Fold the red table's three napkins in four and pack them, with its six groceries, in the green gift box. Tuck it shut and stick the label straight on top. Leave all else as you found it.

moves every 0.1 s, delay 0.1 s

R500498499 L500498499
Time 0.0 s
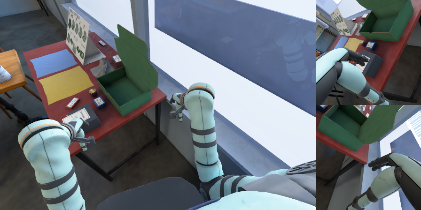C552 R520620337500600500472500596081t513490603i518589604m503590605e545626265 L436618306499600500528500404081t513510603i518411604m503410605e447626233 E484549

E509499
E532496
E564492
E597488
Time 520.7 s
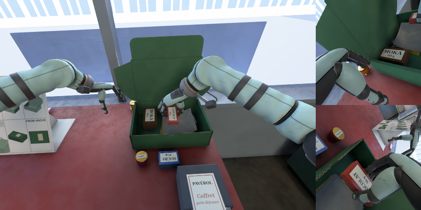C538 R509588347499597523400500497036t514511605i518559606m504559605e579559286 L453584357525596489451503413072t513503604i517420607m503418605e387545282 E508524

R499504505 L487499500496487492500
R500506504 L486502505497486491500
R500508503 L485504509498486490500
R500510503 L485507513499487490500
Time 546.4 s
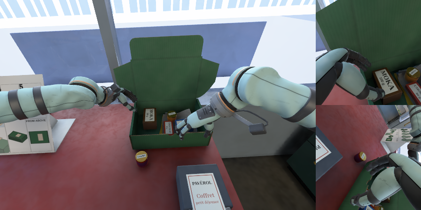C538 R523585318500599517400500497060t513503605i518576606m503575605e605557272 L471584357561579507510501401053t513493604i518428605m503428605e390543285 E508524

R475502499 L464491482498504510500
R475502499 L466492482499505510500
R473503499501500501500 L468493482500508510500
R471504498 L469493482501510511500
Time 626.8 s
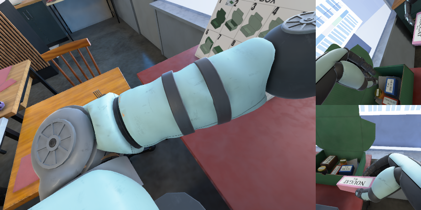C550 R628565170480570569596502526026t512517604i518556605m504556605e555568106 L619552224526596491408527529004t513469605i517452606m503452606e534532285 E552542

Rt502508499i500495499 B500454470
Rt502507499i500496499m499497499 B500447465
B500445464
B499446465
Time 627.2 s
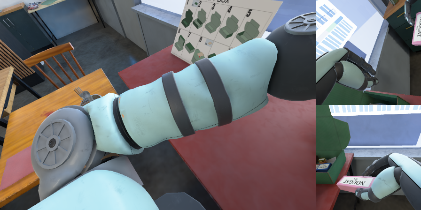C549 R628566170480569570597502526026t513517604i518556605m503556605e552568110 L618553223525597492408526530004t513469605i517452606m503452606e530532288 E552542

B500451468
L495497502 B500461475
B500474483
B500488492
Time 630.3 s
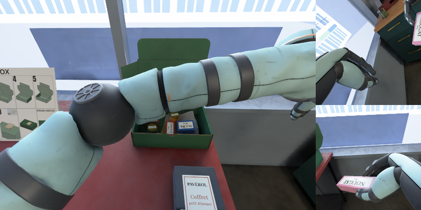C538 R627570285434569530543502590026t511517604i518556605m504556605e627572186 L580557312522596514418526450004t513469605i517452606m503452606e479536288 E502524

Re499522514
Re498525517
R498498500e498522517 L497498499t500503500i500498500m500497500
R492496503500499500500e500511514 L488498502499499498500t500508500i500492500m500491500
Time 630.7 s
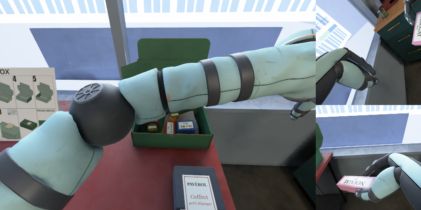C538 R627571285434569530543502590026t512517605i518556605m504556605e627580191 L580557312522596514418526450004t513469605i517452606m503452606e479536288 E502524

R484495508500498500500 L476498505497497495500t500514500i500486500m500487500
R476494513500497500500 L464497508496496492500t500517500i500483500m500486500
R471494516500497501500 L456498512495495491500t500519500i500481500m500485500
R469494518500496501500 L453498513494494490500t500519500i500481500m500483500
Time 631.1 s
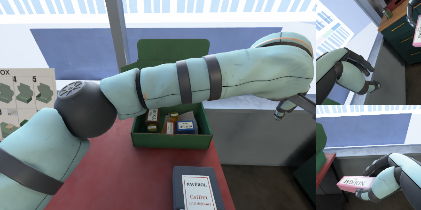C538 R621570289433569528541502591026t512517605i518556605m504556605e627582196 L571557315529595512422530446027t513480605i517440606m503441606e467538294 E502524

R470495518501496501500 L454498512494494490500t500520500i500481500m500480500
R471495518501497501500t501509499i500495499e505496519 L455498512494495490500t500519498i500483498m500478499
R470495518501497501500t501510498i500494498e505495519 L456498512495495490500i500488498
R469496518500496501500e505493520 L456498513495494490500
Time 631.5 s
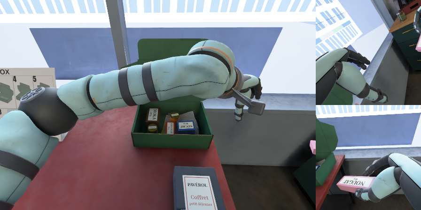C538 R609568297431568525536502593026t512517605i518556605m504556605e630579202 L552557320542590507432537437073t513504605i517417606m503419606e446545300 E502524

R469496518500496501500 L456498513494494491500m500497500
R469497518501497501500m500496499e503495523 L457499512494495491500
R469497518501497502500e502496525 L458499512494495490500
R469497519501496502500e502492526 L459499512494494490500
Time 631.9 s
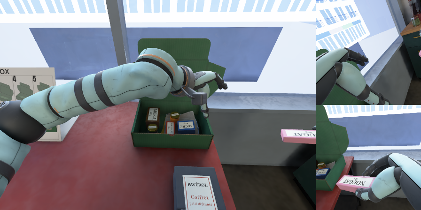C538 R597567304429567521531503595026t512518604i518556605m504556605e632576211 L536556325553585504442540429081t513510603i517410604m503410605e426552299 E502524

R469497519501496501500e502488526 L459499512495494490500
R469497519500497501500e501488527 L460500512495495490500
R469497519500497501500e500487528 L461500512494495490500
R469497519501496501500 L461499513494494490500
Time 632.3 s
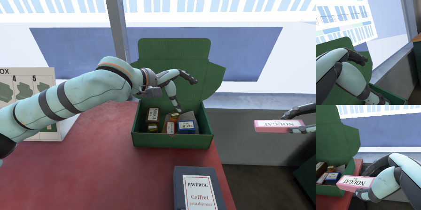C538 R582567314426566517525503597026t512517604i518556605m504556605e633571222 L517556331567574503457542420081t513510603i517410604m503410605e410559293 E502524

R469498519501496501500 L462499513495494490500
R469498520501497501500 L463499512495495490500
R469498520501497501500 L464500511494494490500
R469499520501496502500e487509538 L464501512494493489500
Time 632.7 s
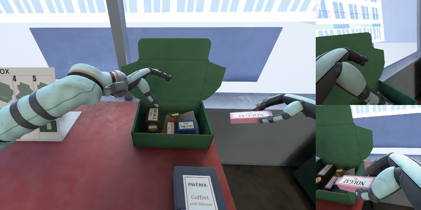C538 R568567323425565513519503598026t512517604i518556605m504556605e632566234 L501556337577563503470540414081t513510603i517410604m503410605e397564285 E502524

R468499520500496502500e484514539 L465502512494493488500
R467500520500495501500 L466503512494493488500
R468501521501495501500 L466504512494493488500
R467502521501496502500 L466505512493493488500
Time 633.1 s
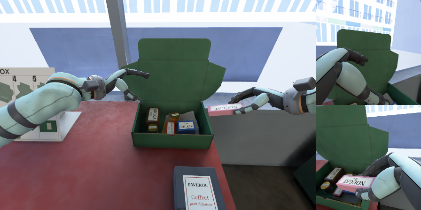C538 R555567332423563508512503599026t512517604i518556605m504556605e626569250 L486557343587550506486536408081t513510603i517410604m503410605e388568277 E502524

R467502521501496501500 L467506511493493488500
R467503521501496501500 L469507511494493487500
R467504521501496502500 L469508512494493487500
R467504521500495502500 L470509512493493488500
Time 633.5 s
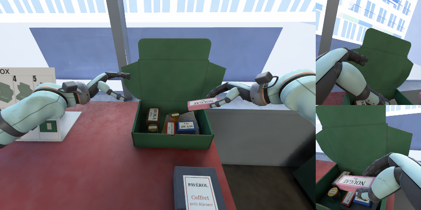C538 R542569341422562503506503600026t512517604i518556605m504556605e616574265 L473560348593536511500528404081t513510603i517410604m503410605e382572269 E502524

R467505521500495501500 L470509511493493488500
R467506521501496501500 L471510511494493488500e495507490
R467506522501496502500 L472510511494493488500
R467506522501496502500 L473510512493493488500
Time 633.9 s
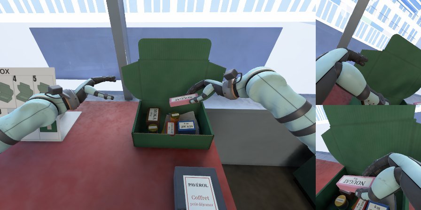C538 R526572351420561497498502600026t512517604i518556605m504556605e604576276 L458564355597517519516515403081t513510603i517410604m503410605e379574263 E502524

R468506521501496501500 L475510511493493488500
R474505516500497501500 L480508508495494490500
R482503511500498501500 L487505505497496493500
R492501505 L495501502
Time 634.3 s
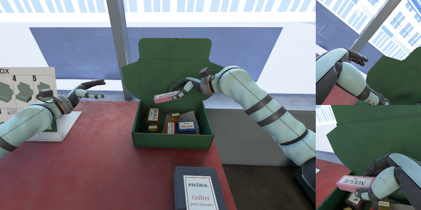C538 R513574360420559492492502600026t512517604i518556605m504556605e591577284 L447569360596502528528502404081t513510603i517410604m503410605e379579260 E502524

Rt501508499i499496499
R501499498t501507499m500497499
hold
hold
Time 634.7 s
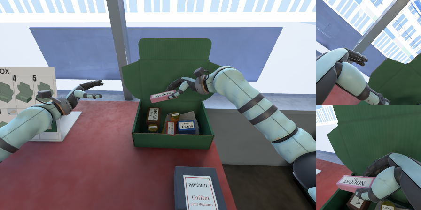C538 R510575362420559492491502600026t512517604i518556605m503555605e588577285 L445569361596500529529500404081t513510603i517410604m503410605e380581260 E502524

Ri500496499
R502498499 L502498498
R503498499 L503497498
L503497498
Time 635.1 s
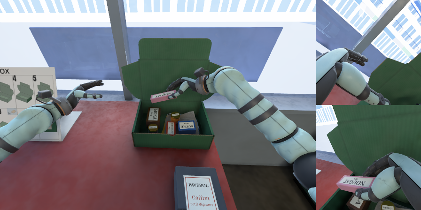C538 R511575362420559492491502600026t512517604i517556605m503555605e588577285 L446569361596500529529500404081t513510603i517410604m503410605e380581260 E502524

hold
hold
hold
R501498498
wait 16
Rt500507499
hold
hold
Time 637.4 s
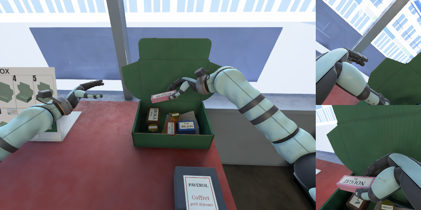C538 R511575362420559492491502600026t512517604i517556605m503555605e588577285 L446569361596500529529500404081t513510603i517410604m503410605e379580260 E502524

hold
hold
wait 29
R498507501
R494516503500500501500
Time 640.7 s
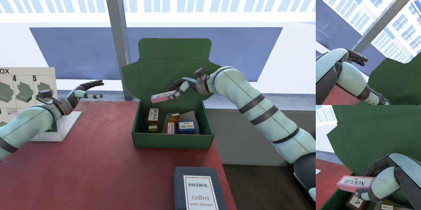C538 R511576362420559492491502600026t512517604i517556605m503555605e588577285 L446569361596500529529500404081t513510603i517410604m503410605e379580260 E502524

R491524505
R489529506500500501500t500507499i500497499m500497498
R490530506
R492527505501500502500
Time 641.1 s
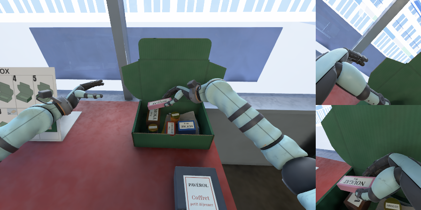C538 R507586364419558491491502600026t512517604i517556605m503555605e584583285 L446569361596500529529500404081t513510603i517410604m503410605e379580260 E502524

R494523504
R496519503500501501500
R498516501
R500514500
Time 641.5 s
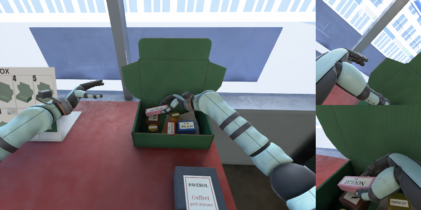C538 R504598367418556492491502600026t512517604i518556605m503556605e579588284 L446569361596500529529500404081t513510603i517410604m503410605e379580260 E502524

R500512499
R500509499
R500508499
R500506499
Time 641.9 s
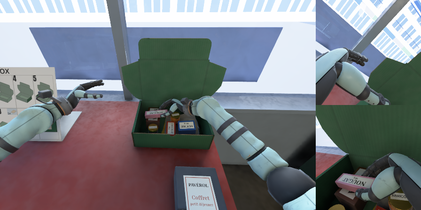C538 R503604367418556492491502600026t512517604i518556605m503556605e577591283 L446569361596500529529500404081t513510603i517410604m503410605e379580260 E502524

R501503499
R501501499
hold
hold
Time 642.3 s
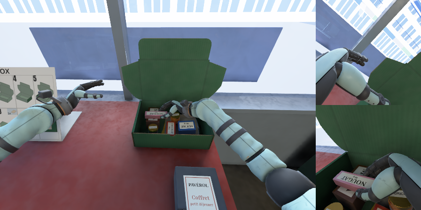C538 R503606368418556492492502600026t512517604i518556605m503556605e577592283 L446569361596500529529500404081t513510603i517410604m503410605e379580260 E502524

Rt501509498
Rt501510498i500495499m500496499
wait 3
Rt500505500i500498500m500498500
Rt499500500i499500500m500500499
Rt500499500i500501500m500501500
Rt500499500i500502500m500502500
Rt500498500i500502500m500503500
Rt500497500i500503500m500503500
Rt500492499i500510500m500511500
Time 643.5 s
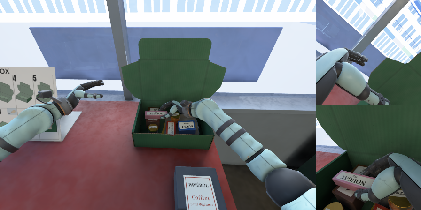C538 R503606368418556492492502600031t512515605i518558605m503558605e577592283 L446569361596500529529500404081t513510603i517410604m503410605e379580260 E502524

Rt501493499i500510500m500511500
Rt501496500i500509500
Rm500504500
hold
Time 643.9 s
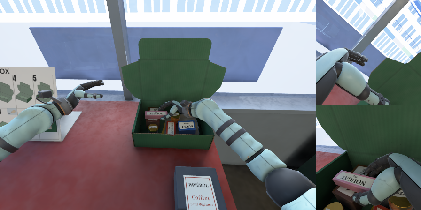C538 R503606368418556492492502600048t513509604i518568605m503569605e577592283 L446569361596500529529500404081t513510603i517410604m503410605e379580260 E502524

hold
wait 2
R502490497
R503483496500500501500
R504480496
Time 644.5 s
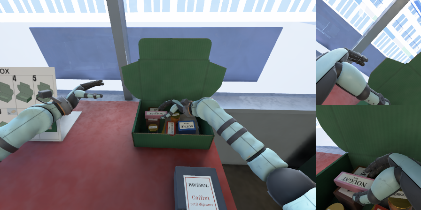C538 R504603367418556492492502600048t513509604i518569605m503569605e577591283 L446569361596500529529500404081t513510603i517410604m503410605e379580260 E502524

R504481497
R503488498
hold
hold
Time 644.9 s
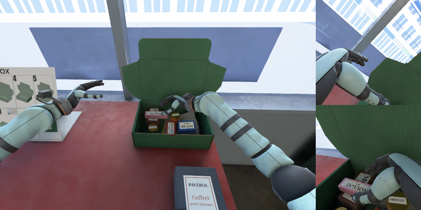C538 R505598367417556492492502600048t513509604i518569605m503569605e580589284 L446569361596500529529500404081t513510603i517410604m503410605e379580260 E502524

hold
R502492497t500497500i500504500m500504500
R503485496500501501500t500491500i500509500m500509500
R505479497501503501500t500486500i500514500m500514500
R506475497501503501500t500483499i500516499m500517500
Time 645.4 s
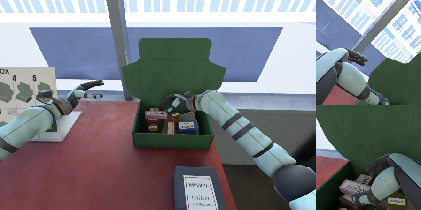C538 R505595366417555493492502600054t513506605i518573605m503573605e581588284 L446569361596500529529500404081t513510603i517410604m503410605e379580260 E502524

R507473497500503501500
R506472497500504501500i500506499
R506472499501504501500
R506473500501503501500
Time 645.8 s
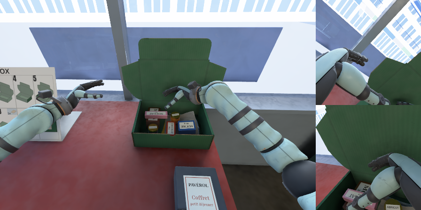C538 R508584366416554498498501600081t513490604i518589604m503589605e585584284 L446569361596500529529500404081t513510603i517410604m503410605e379580260 E502524

R507473501500503501500
R506473502500503501500
R505478502501503501500
R504484501
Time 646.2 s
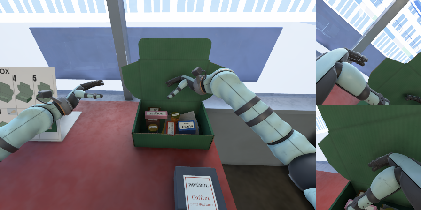C538 R510573367415553502503500600081t513490603i518589604m503589605e586578286 L446569361596500529529500404081t513510603i517410604m503410605e379580260 E502524

R503491500500501500500
hold
hold
hold
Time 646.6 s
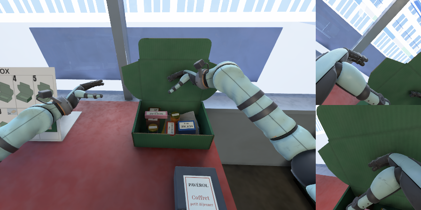C538 R511569368415553504505500600081t513490603i518589604m503589605e587576286 L446569361596500529529500404081t513510603i517410604m503410605e379580260 E502524

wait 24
L501498500
L503499507
L505499514500502500500
L508500522499504500500
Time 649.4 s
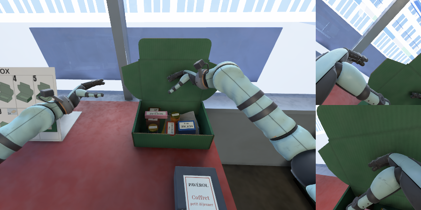C538 R511569368415553504505500600081t513490603i518589604m503589605e587576286 L447569364596500528528500404081t513510603i517410604m503410605e381582262 E502524

L512501526500505500500
R501498499 L516501525500505500500
L519501521500504500500
L522500516500502500500
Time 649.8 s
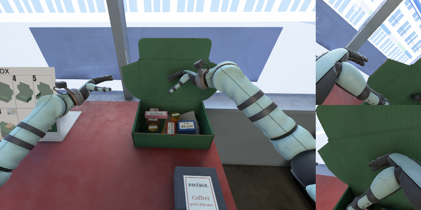C538 R511569368415553504505500600081t513490603i518589604m503589605e587576286 L452570374598500520520500402081t513510603i517410604m503410605e394589272 E502524

L524500511
L522500507
L518500503
L510499500
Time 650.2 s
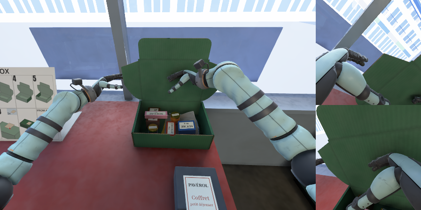C538 R511569368415553504505500600081t513490603i518589604m503589605e587576286 L462571379598500519519500402081t513510603i517410604m503410605e402589278 E502524

L503498499
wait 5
L500498498
hold
hold
hold
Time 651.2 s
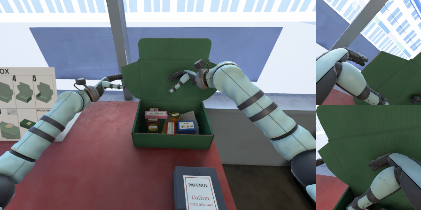C538 R511569368415553504505500600081t513490603i518589604m503589605e587576286 L463571379598500520520500402081t513510603i517410604m503410605e403589279 E502524

L504498497
L507498496
L509498494
L510498491
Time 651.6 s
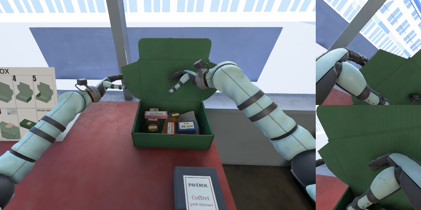C538 R511569368415553504505500600081t513490603i518589604m503589605e587576286 L465571379598500520520500402081t513510603i517410604m503410605e403589279 E502524

L507497489
L504497488
L502498487
L502498485i501502501
